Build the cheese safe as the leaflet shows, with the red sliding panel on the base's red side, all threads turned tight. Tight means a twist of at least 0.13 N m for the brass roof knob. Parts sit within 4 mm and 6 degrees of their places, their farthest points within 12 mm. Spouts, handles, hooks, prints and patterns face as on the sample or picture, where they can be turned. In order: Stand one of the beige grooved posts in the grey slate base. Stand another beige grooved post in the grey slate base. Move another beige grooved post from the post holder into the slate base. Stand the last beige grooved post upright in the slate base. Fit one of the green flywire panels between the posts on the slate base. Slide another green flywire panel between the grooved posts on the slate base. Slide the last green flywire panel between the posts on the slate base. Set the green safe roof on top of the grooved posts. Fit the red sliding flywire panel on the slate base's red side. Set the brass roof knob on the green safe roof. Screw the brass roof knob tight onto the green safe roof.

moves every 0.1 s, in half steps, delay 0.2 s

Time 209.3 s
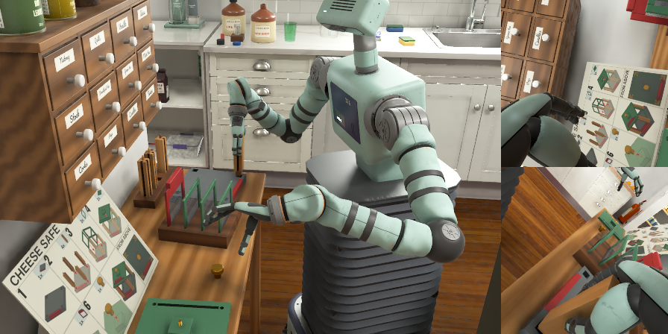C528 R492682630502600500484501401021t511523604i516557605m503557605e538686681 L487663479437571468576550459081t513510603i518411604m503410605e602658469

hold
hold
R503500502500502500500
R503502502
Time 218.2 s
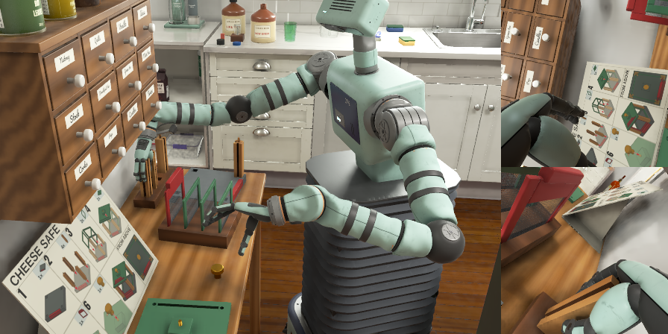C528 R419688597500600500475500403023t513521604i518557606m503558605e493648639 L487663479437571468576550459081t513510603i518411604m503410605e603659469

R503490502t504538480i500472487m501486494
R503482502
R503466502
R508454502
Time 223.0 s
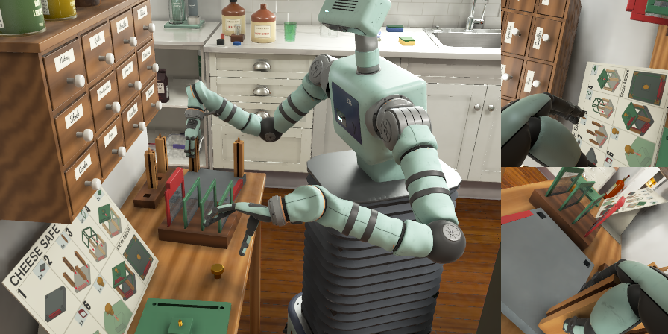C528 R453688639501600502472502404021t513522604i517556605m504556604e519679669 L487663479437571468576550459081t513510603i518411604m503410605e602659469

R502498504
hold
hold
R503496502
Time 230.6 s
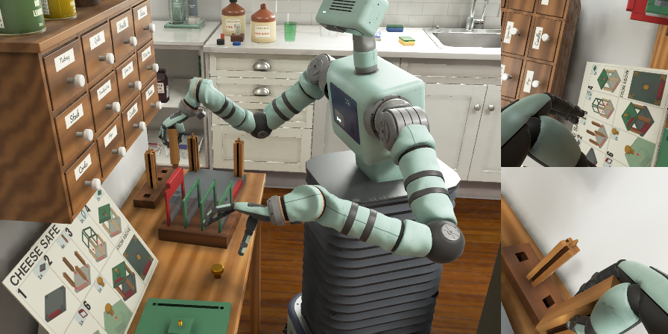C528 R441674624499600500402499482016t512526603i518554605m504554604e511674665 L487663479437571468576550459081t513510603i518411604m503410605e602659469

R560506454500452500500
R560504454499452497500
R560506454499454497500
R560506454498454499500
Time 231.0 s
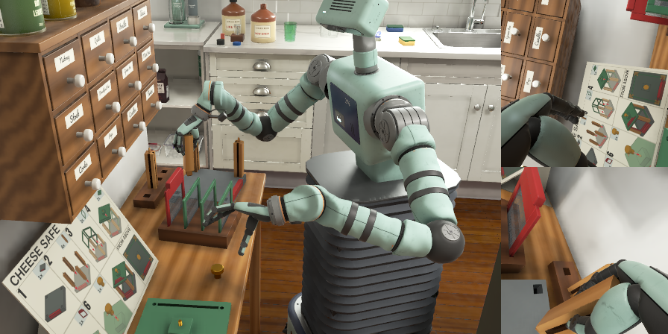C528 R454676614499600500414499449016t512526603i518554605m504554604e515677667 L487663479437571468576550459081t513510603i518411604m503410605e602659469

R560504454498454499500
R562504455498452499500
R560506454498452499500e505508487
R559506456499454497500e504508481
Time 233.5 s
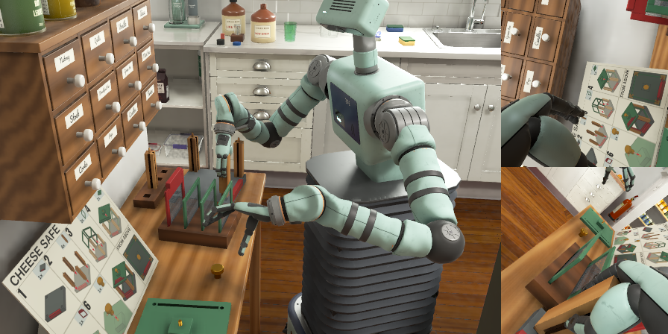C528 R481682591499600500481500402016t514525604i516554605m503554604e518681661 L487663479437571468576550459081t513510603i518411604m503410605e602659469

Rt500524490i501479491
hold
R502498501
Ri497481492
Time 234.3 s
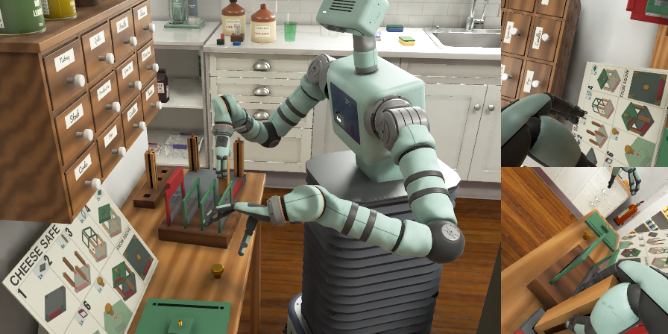C528 R481682590499600500483499401016t513525603i518554605m504554604e518681661 L487663479437571468576550459081t513510603i518411604m503410605e602659469

R500498500500506500500
R502496501
hold
hold
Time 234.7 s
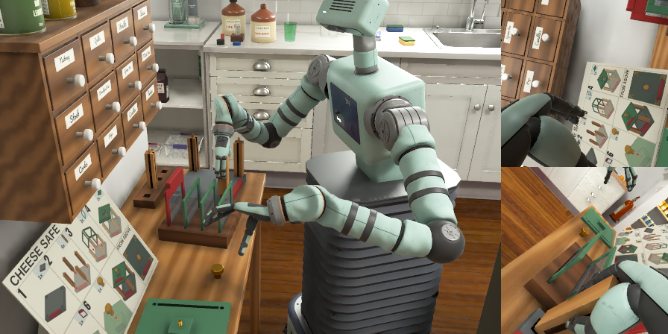C528 R481682590499600500480500402016t513525603i517554605m504554604e518681661 L487663479437571468576550459081t513510603i518411604m503410605e602659469

R502496504498500499500
R502496504497500498500
hold
hold
R502498501500502500500
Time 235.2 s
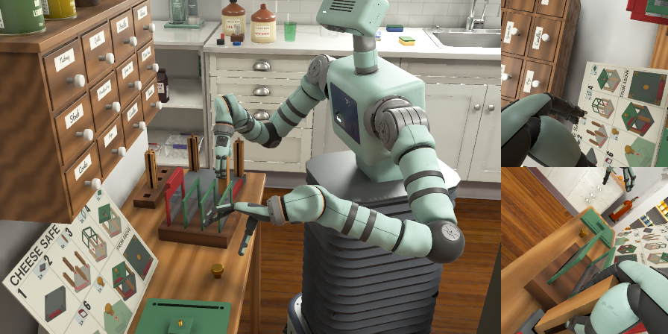C528 R481682590500600498480498402016t513525603i517554605m504554604e518681661 L487663479437571468576550459081t513510603i518411604m503410605e602659469

R503502502
R503506502
R502508501
R502512501e512510491
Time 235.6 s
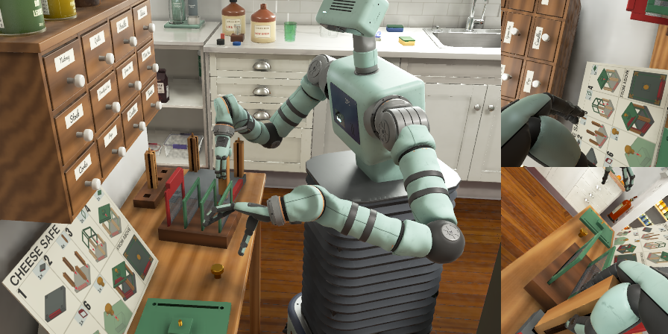C528 R481683590500600498479498402016t513525603i517554605m504554604e519682661 L487663479437571468576550459081t513510603i518411604m503410605e602659469

R501516503e515512490
R501522503t502527488i499478490m500491497
R501526503t502531485i499475488m500490496
R499530502t503534482i497474487m500488495
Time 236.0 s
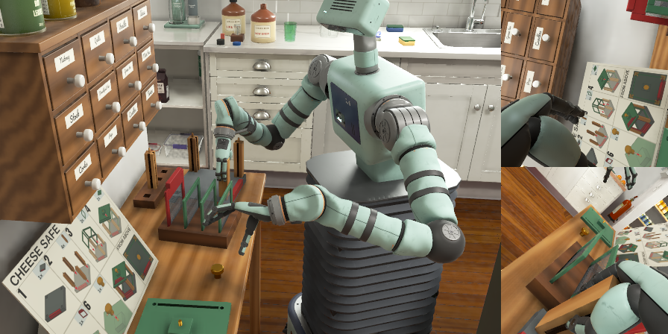C528 R481685590499600498479498402016t512525603i518554605m504554604e521683660 L487663479437570468576550459081t513510603i518411604m503410605e602659469

R501530503t506535481i495475488
R501526503
R501524503
hold
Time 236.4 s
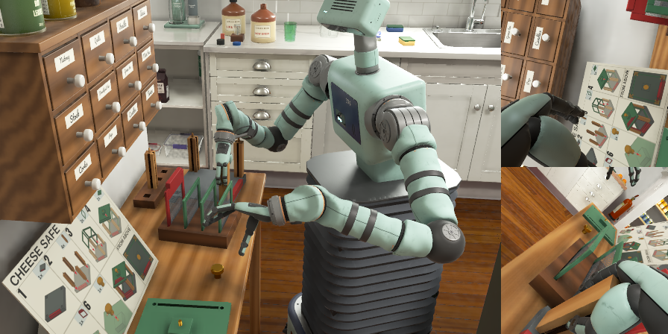C528 R481688590500600498479498402015t511526603i518554605m503554604e523685660 L487663479437571468576550459081t513510603i518411604m503410605e602659469

hold
R498516503
R498510503
R501504503
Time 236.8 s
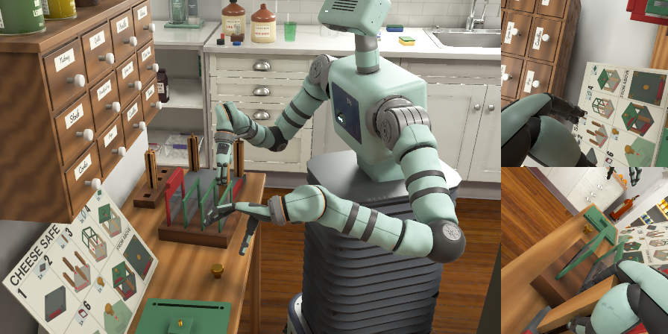C528 R481688590500600499479499402015t511526603i517554605m502554604e523684660 L487663479437571468576550459081t513510603i518411604m503410605e602659469

R501500503
hold
hold
R502496501500500500500
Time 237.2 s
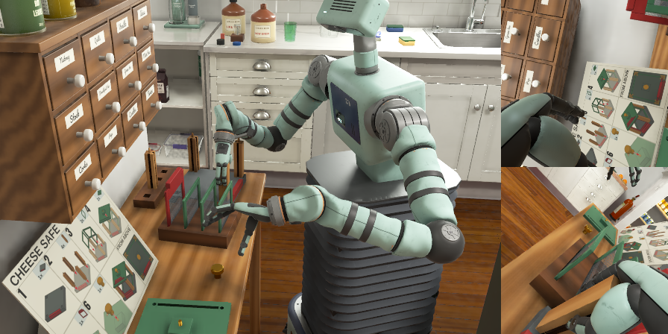C528 R481688590500600498479498402015t512525603i517554605m502554604e522684660 L487663479437571468576550459081t513510603i518411604m503410605e602659469

hold
hold
hold
R502498504t504531485i500478490m501490496
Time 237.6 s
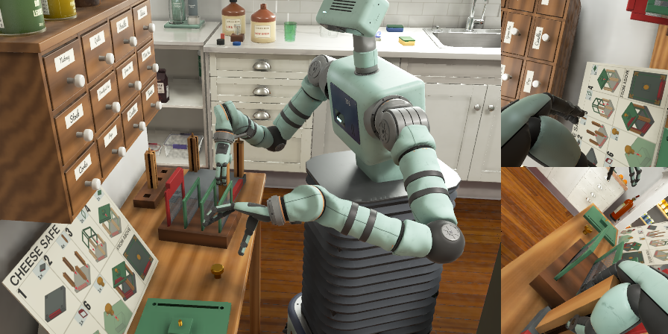C528 R481688590501600499480499402015t512525603i517554605m502553604e522684660 L487663479437571468576550459081t513510603i518411604m503410605e602659469

R501500503t502514496i500490497m501496499
Rt500499500i501500500m500501500
R502498501t500499500i501501500
Rt500498500i500502500m500502500
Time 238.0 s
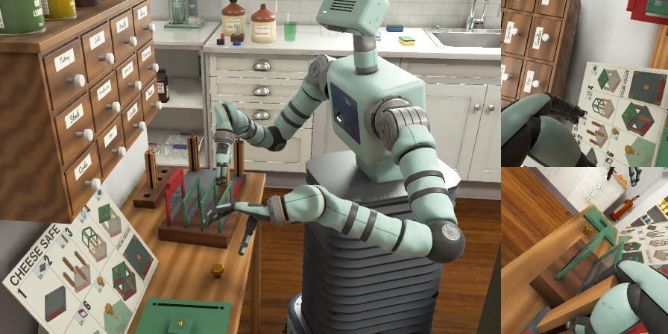C528 R481688590500600498480498402018t512524603i517555605m503554605e522684660 L487663479437571468576550459081t513510603i518411604m503410605e602659469

R501494503t500498500i500502500m500502500
R501486503t500494500i500504500m500504500
R502474504t500487501i500510500m500510500
R502450504500502500500t500484501i501509500
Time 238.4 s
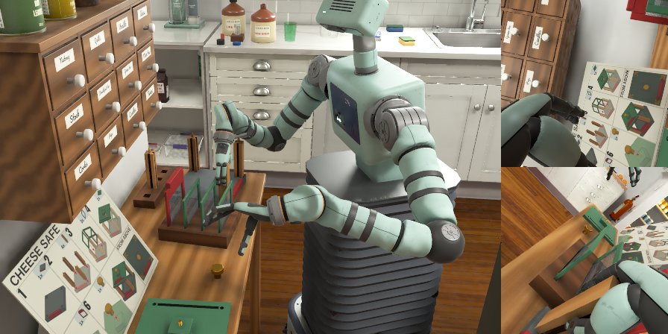C528 R481688590500600498480498402021t513523603i517557605m503557605e522684661 L487663479437571468576550459081t513510603i518411604m503410605e602659469

R500430504500504500500t500484501m501507501e454466503
R492420509500510500500t498485500e446456505
R483422513501516498500t499491499e446450512
R472436520501526498500t499496500e457454514
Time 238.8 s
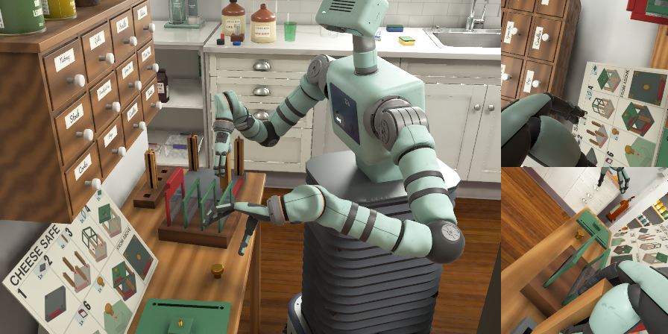C528 R480675591500600498476498403046t513508604i518566605m503566605e514677662 L487663479437571468576550459081t513510603i518411604m503410605e602659468

R460450528502536501500t499500500e470464515
R454460531500542500500t500503501
R451468531500546500500t500505500
R445476530502548501500t500505500
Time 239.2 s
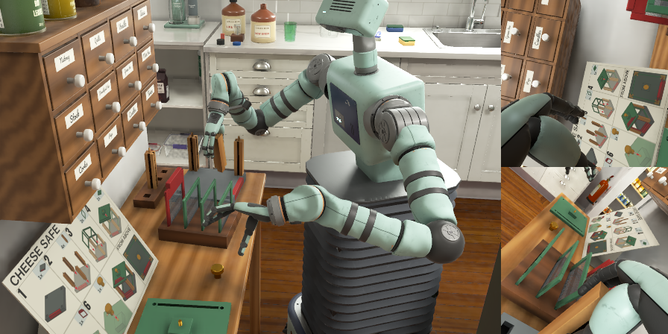C528 R472664596500600498452499412049t512504604i518566605m503566605e506668666 L487663479437571468576550459081t513510603i518411604m503410605e602659469

R439482529502548501500t500505500e487484499
R435492524499546502500t500505500e489490487
R429500521500546500500t500505500e490492482
R426504519502548501500
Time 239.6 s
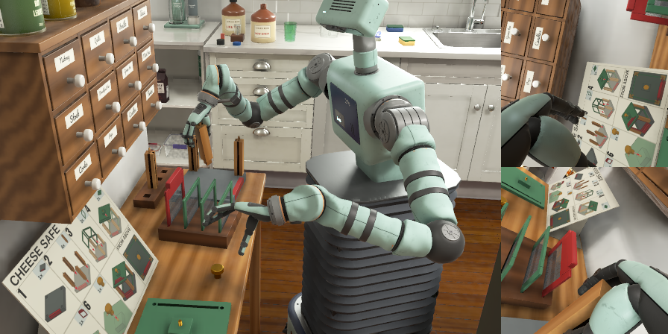C528 R458660602500600499424499435044t512510604i518566605m503566605e503664667 L487663479437571468576550459081t513510603i518411604m503410605e602659469

R424508518502548501500t500503500
R423508517501546503500
R423508517501546503500
R427510517502546501500
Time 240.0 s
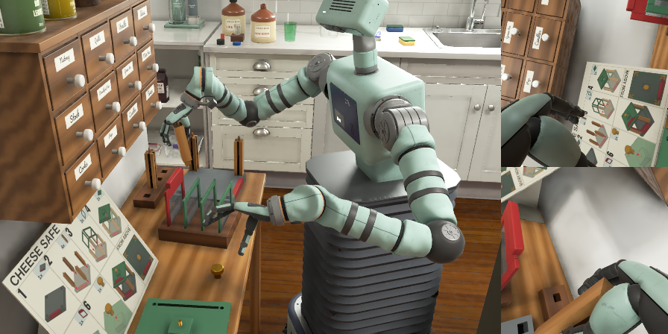C528 R440662605500600499406500467041t512513605i518566605m503566606e499660662 L487663479437571468576550459081t513510603i518411604m503410605e602659469

R431512515502544501500t501501500
R443512513501536503500t501500500
R457512509501526503500
R475510506499516502500
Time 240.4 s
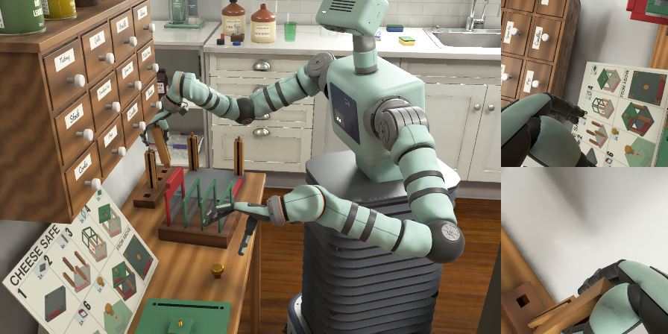C528 R425665608500600500400500499040t513513605i518566605m503566606e495656655 L487663479437571468576550459081t513510603i518411604m503410605e602659469

R491508504499508502500
R499504502
R502502501t499499500
hold
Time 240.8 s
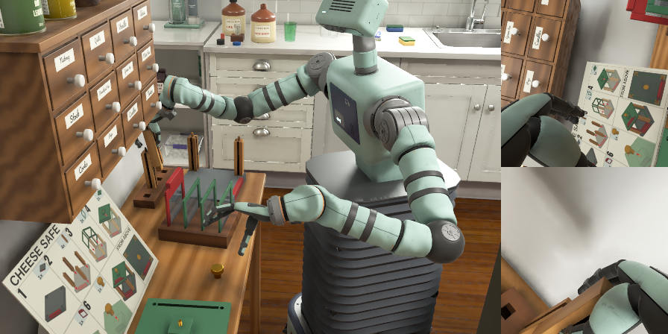C528 R421667609499600499400499507041t513513605i518566605m503566606e495655654 L487663479437571468576550459081t513510603i518411604m503410605e603659469

hold
hold
R499494502500502496500
R495492501500504493500t500500499
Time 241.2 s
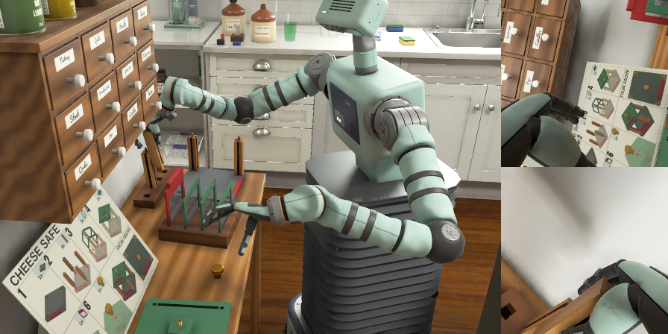C528 R421667609499600500400499507042t513512605i518566605m503566606e495655654 L487663479437571468576550459081t513510603i518411604m503410605e603659469

R492492502501504491500
R493494503501504491500
R496496502500502493500
R498500503t500501500
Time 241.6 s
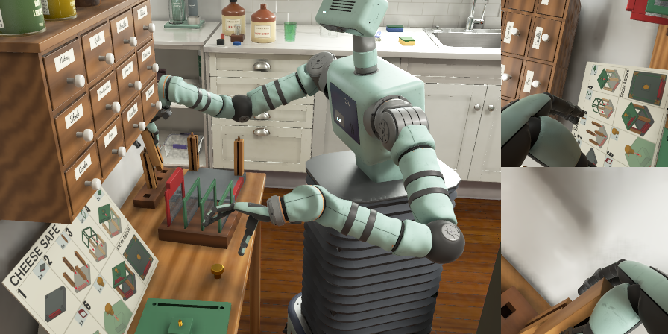C528 R419667609507600500401507510042t513511604i518566605m503566606e493651651 L487663479437571468576550459081t513510603i518411604m503410605e603659469

R501498503498502499500
hold
R502496501500500500500
hold
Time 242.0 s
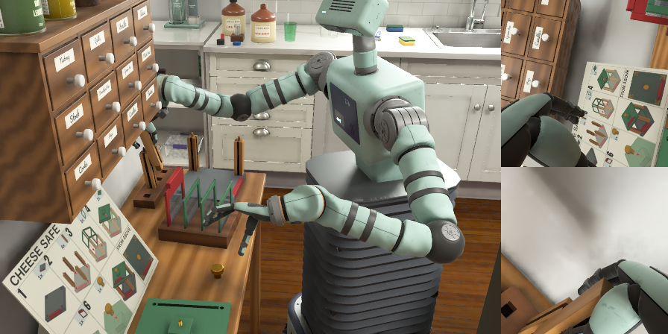C528 R419667609508600499401508511042t513512604i518566605m503566606e493651650 L487663479437571468576550459081t513510603i518411604m503410605e603659469

hold
R502502504i500497500m500497499
R502510504499502497500t500506500m500498499
R501524503499502495500t501519497i500489498m500494498
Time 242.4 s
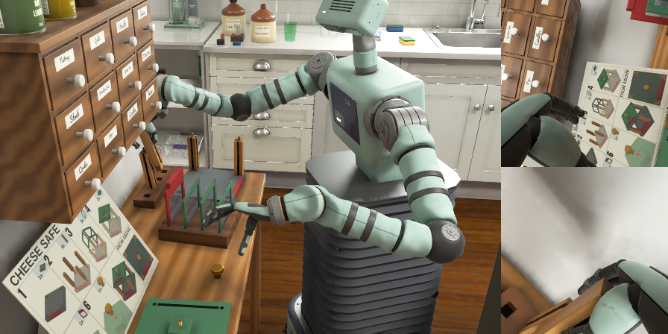C528 R419668609508600499401508511040t513512604i518565605m503565605e493651650 L487663479437571468576550459081t513510603i518411604m503410605e603659469

R501536503499502495500t503532490i499481495m500490497
R503544502t504535487i499479494m500488497
R503564502t500498501i500505502m500499502
R501586503501500494500i501510504m501500503
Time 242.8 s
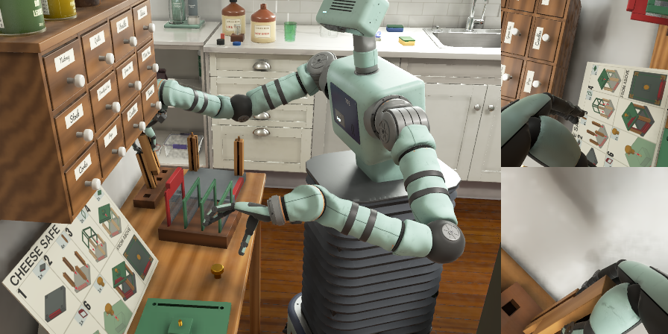C528 R419671609509600499401509512028t513518604i517554602m503562603e493652650 L488662479437570468576550459081t513510603i518411604m503410605e602658469

R489508503501500498500t499501500i501512505m501501504
R487504502499500497500i501518506m501505506
R486514501t500506499i501517503m501504503
Rt500505499
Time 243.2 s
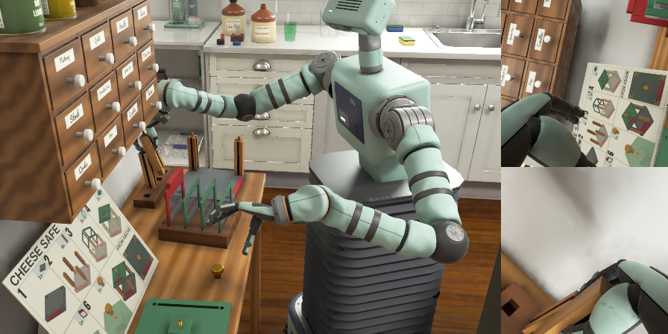C528 R417671609506600498401506512034t512514605i518560605m503562605e493652650 L487663479437571468577550459081t513510603i518411604m503410605e602659469

Rt500506499i501510501m501502503
Rt500506499i500501500
R502508501t500506499i499494499
Rt500506499i499492499
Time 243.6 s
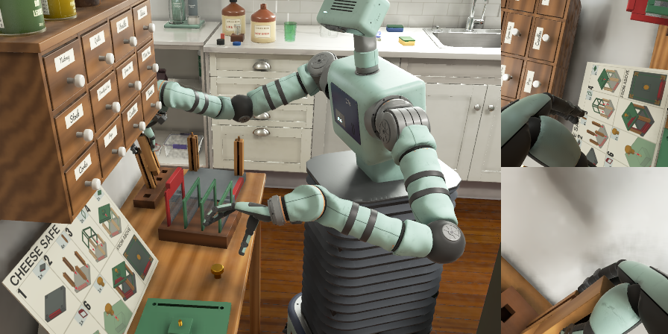C528 R417671610506600499401506513038t513515605i518570606m504563605e493652650 L488663479437570468576550459081t513510603i518411604m503410605e602659469

R502506501t500506499i500494499
hold
R503504502t500507499m500500501
R503502502i500499500
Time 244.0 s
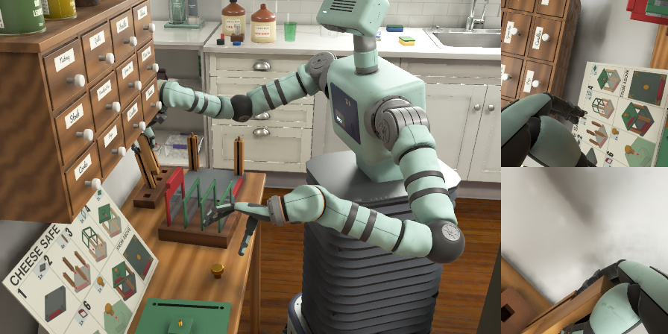C528 R417671610507600499401507513034t513516604i518562605m504563606e493652649 L487663479437571468576550459081t513510603i518411604m503410605e602659469

R503500502t500507499
Rt500507499
Rt500507499
R503498502t500508499m500499500
R502496504
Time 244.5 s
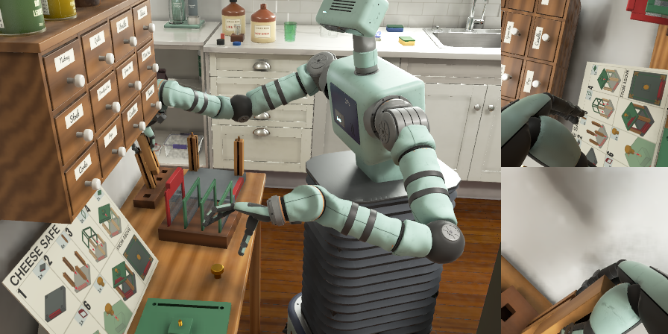C528 R417671610508600498401508512033t513516605i518562605m504563607e493652649 L487663479437571468576550459081t513510603i518411604m503410605e602659469

R503494502
R506492501m500497499
R512490500
R518492501
R521494501m500497499
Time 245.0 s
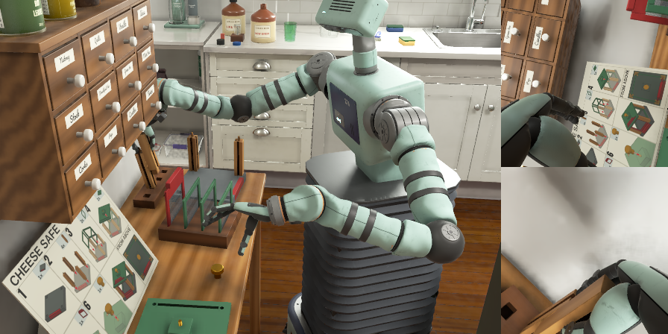C528 R418670609508600498401508512032t513517605i518562605m503563606e493652650 L487663479437571468576550459081t513510603i518411604m503410605e603659469

R522494499
R517494499m500496498
R513496501t500506499
R511494502i499499500
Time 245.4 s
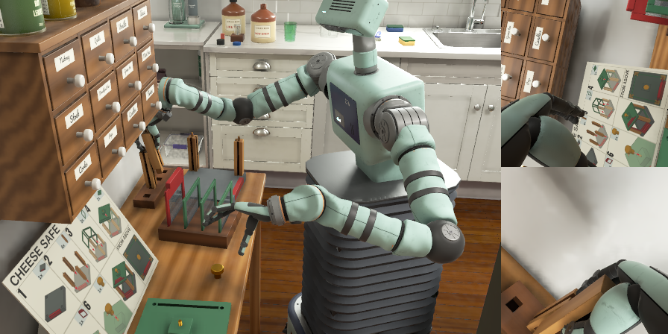C528 R423669609508600498401508512031t513518605i518562605m503562605e495655650 L487663479437571468576550459081t513510603i518411604m503410605e603659469

R506490501t500505499
R503484502
R504476500500498500500
R510474499499494502500
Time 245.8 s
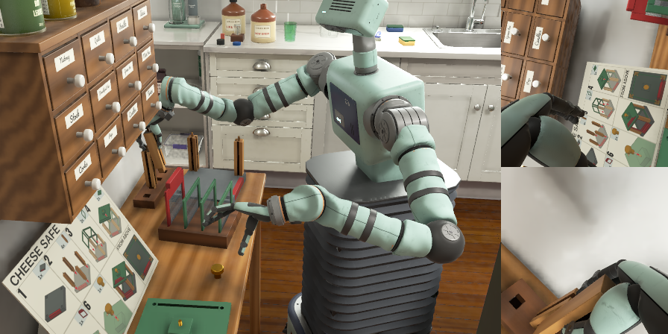C528 R423668609508600498401508512031t513518605i518562606m503561605e495655650 L487663479437571468576550459081t513510603i518411604m503410605e603659469

R521478496499486502500
R535486493499476502500t500504499m501499500e509510517
R548496486500466504500e515522525
R557506483499458506500m500502501e522532529
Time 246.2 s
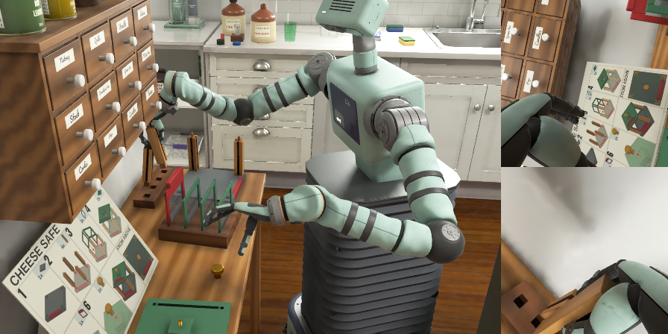C528 R428664607507600499400507501029t513519605i517561605m503560604e495656652 L487663479437571468576550459081t513510603i518411604m503410605e603658469

R565514481496454507500i501500500
R567516482494452506500t500503499
R567518482495450504500
R568518480495450504500
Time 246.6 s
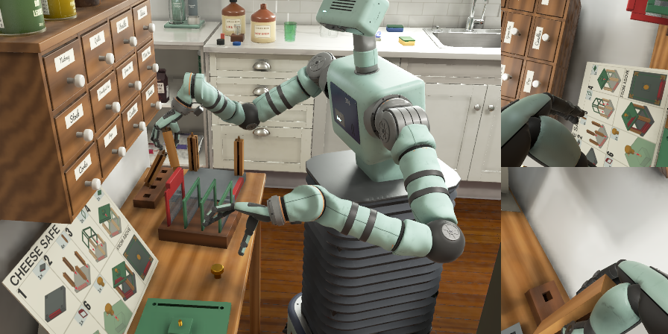C528 R443667602501600498407500463030t512518604i518561605m504561605e501664659 L487663479437571468576550459081t513510603i518411604m503410605e603658469

R568518480493450503500t501503499
R570518481493450503500
R570518484493450503500t501503499
R569518485492452502500t500503499e532528512
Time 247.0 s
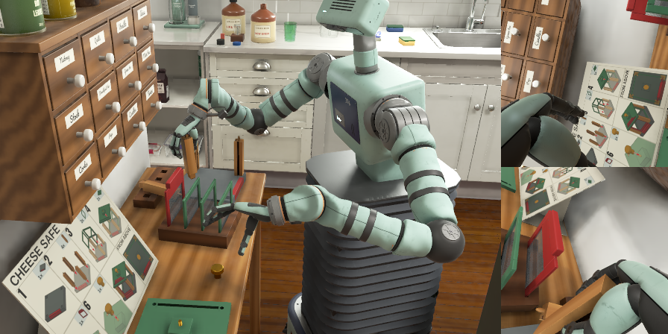C528 R455671598499600494424495435031t513517604i518561605m504561605e508671665 L487663479437571468576550459081t513510603i518411604m503410605e603658469

R568516484493452500500e530528508
R568516484493450500500e528522507
R567518486491450499500e528520507
R561520487491456499500e525518505
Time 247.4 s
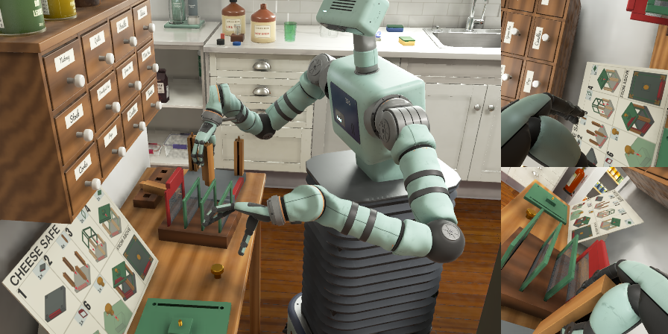C528 R472675594500599488457489410032t513517604i518561605m504561605e515676668 L487663479437571468576550459081t513510603i518411604m503410605e602658469

R551518489494464499500t500503500e519516500
R536514491497474498500
R521512496498484499500
R511508497498492499500
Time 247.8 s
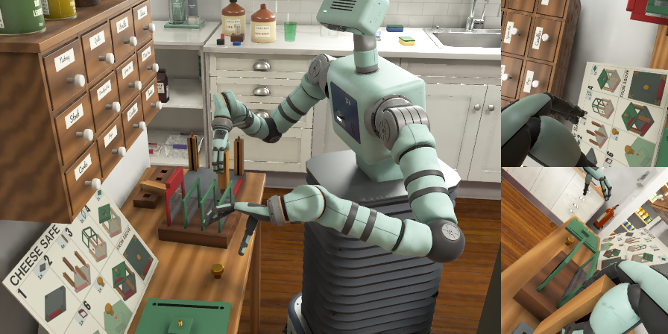C528 R481679591504599485479486403032t513517604i518561605m504561605e520680668 L487663479437571468576550459081t513510603i518411604m503410605e602658469

hold
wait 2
R501498503
R502500504502502501500
R502504504503502502500
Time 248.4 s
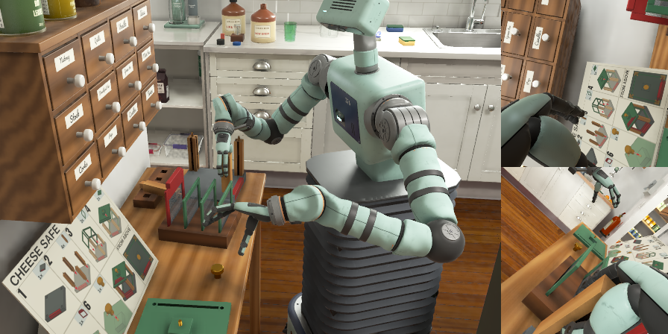C528 R482681591505599485482486403031t513517604i518561605m504561605e521681668 L487663479437571468576550459081t513510603i518411604m503410605e602658469

R501508503
R501512503
R501514503
R502516501
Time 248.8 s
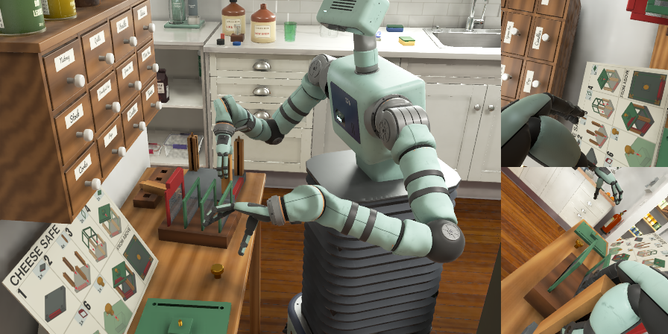C528 R482683591504599486481487403031t513517604i518561605m504561605e522681668 L487663479437571468576550459081t513510603i518411604m503410605e602658469

R502524501
R499528502
R499530502
R499528502
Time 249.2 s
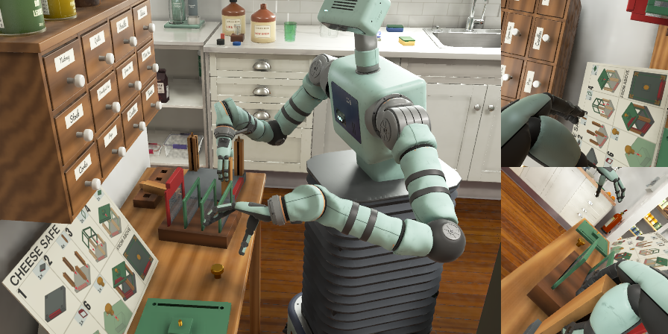C528 R483686591503599486481487403031t512518604i518561605m504561605e523682668 L487663479437571468576550459081t513510603i518411604m503410605e602658469

R500522500e517514491
Rt501502500e515514490
hold
R499514502t502501500
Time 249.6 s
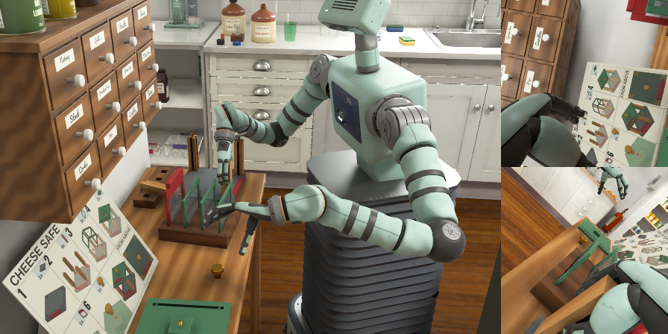C528 R483688591503599487481488403031t512518604i518561605m504561605e524683667 L488663479437570468576550459081t513510603i518411604m503410605e602659469

R499510502
R501508503
Rt501501501
hold
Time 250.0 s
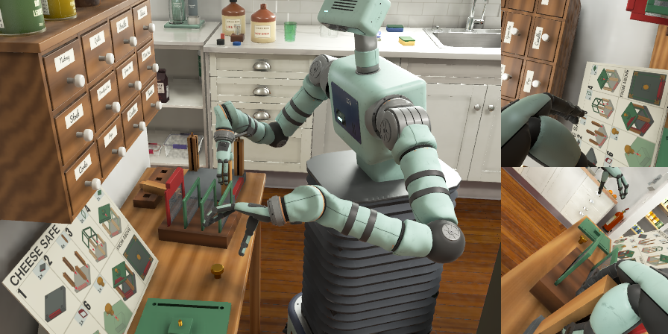C528 R482688591503599487481488403031t512517604i518561605m504561605e524683667 L487663479437571468576550459081t513510603i518411604m503410605e602659469

hold
R503508502498484496500
R506508501499470495500t502501500
R505510503498464492500t502501500
R507508504498462492500e481488493
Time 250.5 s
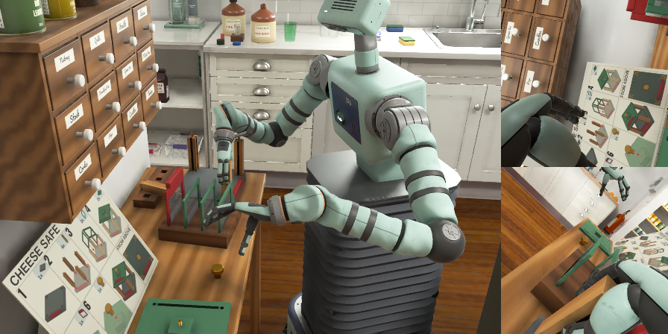C528 R483687591506599487489488401031t512517605i518561605m504561605e521681668 L487663479437571468576550459081t513510603i518411604m503410605e602658469

R507508504497462493500
R507508504498464492500
R507508504498464492500t502501500
R507508504498468492500t502503500
